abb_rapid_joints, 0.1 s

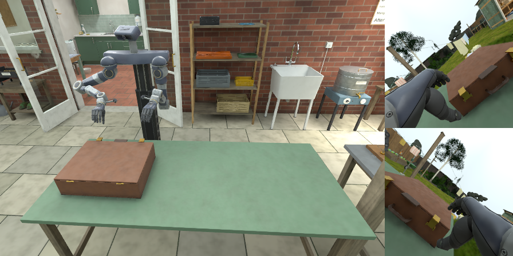R joints 79 63 -120 124 -22 -43 82, 482 -167 1007, 58 12 -81, 79 17 59, 80, tips 15 0 124, 21 94 126, 3 95 125, -13 95 122, -27 95 107. L joints 75 0 -72 127 13 -61 -12, 487 168 1028, 49 -9 -87, -85 16 -50, 80, tips 15 1 125, 21 -94 126, 4 -94 126, -13 -95 122, -27 -95 107. Torso joints 635. Base. Camera 1749 598 1744, -85 -7 -52, -7 100 -2
T_ROB_R: MoveAbsJ [78.7,63.3,-120.0,124.3,-21.6,-43.3,81.8], vmax, fine, tool0;
T_ROB_R: g_MoveTo 79.5;
T_ROB_R: Set_thumb [14.6,-0.4,124.4];
T_ROB_R: Set_index [21.2,93.7,125.8];
T_ROB_R: Set_middle [3.5,94.6,125.3];
T_ROB_R: Set_ring [-13.0,95.1,122.0];
T_ROB_R: Set_little [-27.3,94.6,107.2];
T_ROB_L: MoveAbsJ [74.6,0.3,-72.3,126.6,13.5,-60.7,-11.5], vmax, fine, tool0;
T_ROB_L: g_MoveTo 79.8;
T_ROB_L: Set_thumb [14.6,0.7,124.7];
T_ROB_L: Set_index [21.3,-94.0,125.8];
T_ROB_L: Set_middle [3.6,-94.2,125.6];
T_ROB_L: Set_ring [-12.6,-94.8,121.8];
T_ROB_L: Set_little [-27.4,-94.5,107.2];
Set_torso [634.8];
Set_base [0.0,0.0,0.0];

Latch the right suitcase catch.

Stop;
